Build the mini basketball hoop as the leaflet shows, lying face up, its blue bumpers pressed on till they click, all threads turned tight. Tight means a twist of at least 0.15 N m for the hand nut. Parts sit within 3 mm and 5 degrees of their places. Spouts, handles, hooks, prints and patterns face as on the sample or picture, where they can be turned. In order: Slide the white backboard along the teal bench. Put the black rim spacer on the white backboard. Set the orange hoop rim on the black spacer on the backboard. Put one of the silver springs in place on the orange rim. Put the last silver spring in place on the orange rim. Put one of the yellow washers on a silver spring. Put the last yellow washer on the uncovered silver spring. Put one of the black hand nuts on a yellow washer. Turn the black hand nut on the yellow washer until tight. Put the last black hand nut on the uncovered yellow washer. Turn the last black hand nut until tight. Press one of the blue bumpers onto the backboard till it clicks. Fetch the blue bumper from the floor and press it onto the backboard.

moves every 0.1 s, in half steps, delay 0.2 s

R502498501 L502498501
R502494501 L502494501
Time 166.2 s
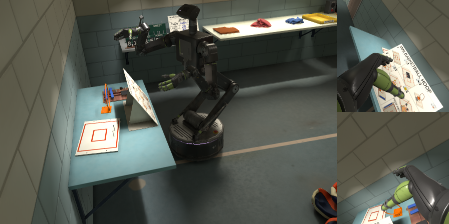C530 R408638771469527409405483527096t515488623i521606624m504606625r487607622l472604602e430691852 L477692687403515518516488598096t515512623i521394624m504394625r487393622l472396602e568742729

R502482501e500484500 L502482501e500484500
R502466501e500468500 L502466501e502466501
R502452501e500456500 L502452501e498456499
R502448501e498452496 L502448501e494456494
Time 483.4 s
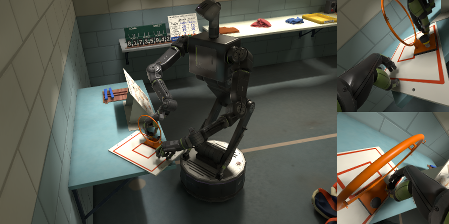C530 R459734600491600497404492528024t515528624i524567626m506567625r491540564l479539558e468667665 L478744554460591504591541491029t515475624i524431625m506430625r490460566l478461559e579698590

R500498502504454503500i500499500
R499498504508426501500e450476540
R499500504508414501500
R500500502508412503500e448466552
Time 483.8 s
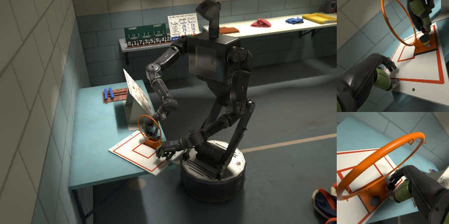C530 R459734600490599497401490506029t514525624i524569626m506569625r491540565l479539559e462664670 L478744554460591504591541491029t515474624i524431625m506430625r490460566l478461559e579698590

R502498502508410503500
R500496500508412501500
R500498502508412501500e463466550
R500500502508412501500
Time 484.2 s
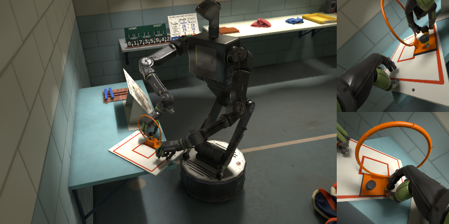C530 R459734600489599497414489450029t514525624i524569626m506568625r491540565l479539559e454659678 L478744554460591504591541491029t515475624i524431625m506430625r490460566l478461559e579698590

R500498500508412501500e478460531
R500498500508424501500t501505500i500495500m500496500 Lt499513502
R498496500504454501500
R498498500498500500500t500505500i500494500m500495500
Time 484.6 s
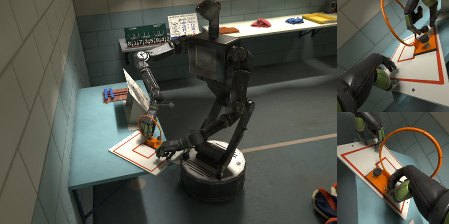C530 R459734600490599497463493407029t514525624i524569626m506568625r491540565l479539559e448651687 L478744554460591504591541491029t515475624i524431625m506430625r490460566l478461559e579698590

R500500500494554497500t500504500i500494500m500500501e505530497
R502500500491594496500t500504500i500499500m500501500
R502498500490608498500t500504500e533550453 Lt499514501
R502500500490610498500t501505499i499495499m500496499
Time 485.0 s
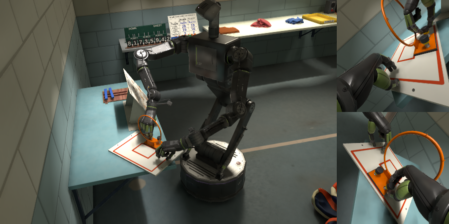C530 R458734600491600497457493410019t515530625i524563626m506565626r491540565l479539559e448654686 L478744554460591504591541491029t515475624i524431625m506430625r490460566l478461559e579698590

R500500500490612498500t501510497i498491498m500493498r499501498l500500498e552538434
R500500500491612496500t502517494i498488496m500490497r500500497
R498498498490610498500t502515495i498490497m500493498l501500497
R498498498492594499500t501508498i499495499m500497499r500500499l501500499e565528443 Lt499514501
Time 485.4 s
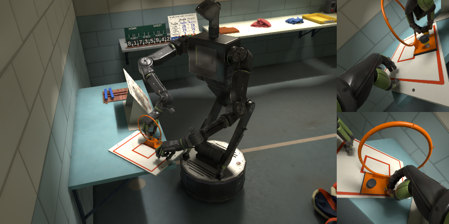C530 R459734600491599496408490462017t515531625i524563626m506564625r490540565l479539559e456661677 L478744554460591504591541491029t515475624i524431625m506430625r490460566l478461559e579698590

R500498500496556499500t501501500i500500501m500501500r500500501l500500501
R500498502500504500500t501498500i500503500m500503500r500500502
R499498504504446503500t501496500i500504500m500504500
R499498504508406503500t501494500i500508499m500506500l500500501e438470554
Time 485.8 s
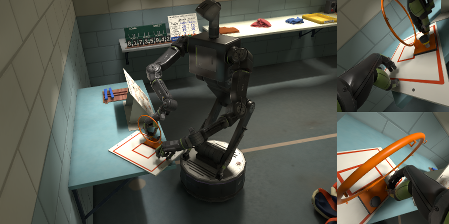C530 R459734600491600497404492526018t514531625i524563627m507564625r490540563l479539557e467667666 L478744554460591504591541491029t515475624i524431625m506430625r490460566l478461559e579698590

R501498504509392504500t500495500i500505499r500500501l500500501
R500498502511390504500m500502500e439458566
R500500502512390502500t500499500i500499500m500499500
R500498502510388502500l501500501e455454561
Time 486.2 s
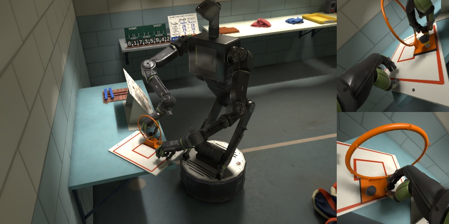C530 R459734600490599497409489460030t515525625i524570625m507570625r491540565l478539559e454660679 L478744554460591504591541491030t515475624i524431625m506430625r490460566l478461559e579698590

R500498502510388502500r500500501
R500498500508406501500t501506500i500494500m500495500 Lt500514501
R498496498504444501500e492466509
R500496498500494500500t500506500i500494500m500495500
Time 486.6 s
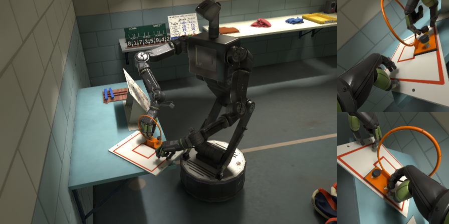C530 R458734600490599497467494406029t514525625i524569626m507568625r491540566l479539560e447650688 L478744554460591504591541491030t515475624i524431625m506430625r490460566l478461559e579698590

R502498500494552499500t500505500i499498500m500501500e508532491
R502500500491594496500t500502499i499497499m500499499
R500500500489610496500t501507498i499495498m499494498r499500498l500500499e532550455 Lt499513501
R500500500488612498500t502513495i499491497m499492497r500500497l500500497
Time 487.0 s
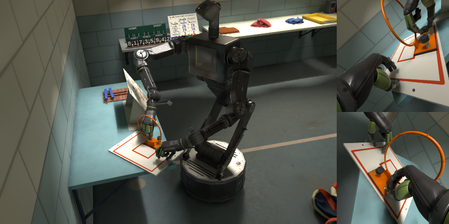C530 R458734600490599497457493410019t515531625i524564626m507566626r491540566l479539560e448654687 L478744554460591504591540491030t515476624i524431625m506430625r490460566l478461559e579698590

R502498500490612498500t502516495i499490497m499492497e552540434
R502498500490612498500t502516495r500500497 Lt499512502
R498496498490610498500r500500497l501500498
R498496500492594499500t501509498i499495499m500496499r500500499e565526443
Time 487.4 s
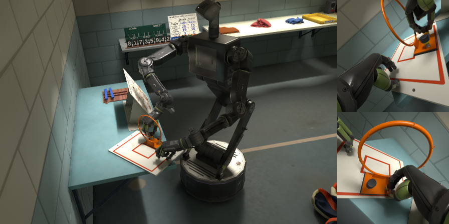C530 R459734600491600497405490471016t515532624i524562625m506563625r490540563l479539557e459664674 L478744554460591504591541491030t515476624i524431625m506430625r490460566l478461559e579698590

R498496500496556499500t501502500i499500500m500499500r500500501l500500501 Lt499512502
R498496500500506500500t501498500i500502500m500502500
R499498504504446503500t501497500i500504500m500504500
R501498504508406503500t501497500i500504500m500504500r500500501e435470556
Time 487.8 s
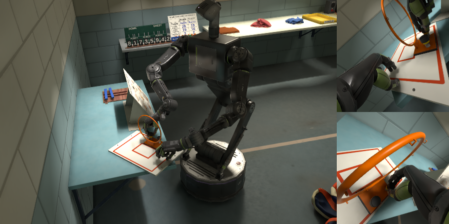C530 R459734600491600498404491525017t514531624i524563626m506563625r491540562l479539556e467667666 L478744554460591504591541491029t516475624i524431625m506430625r490460566l478461559e579698590

R501498504509392504500m500503500
R500500502512390502500i500503500m500501500e440460564 Lt499513501
R500500502512390502500t500498500m500501500r500500501l500500501 Lt499513501
R500498502510388502500t500498500r500500502e455456561
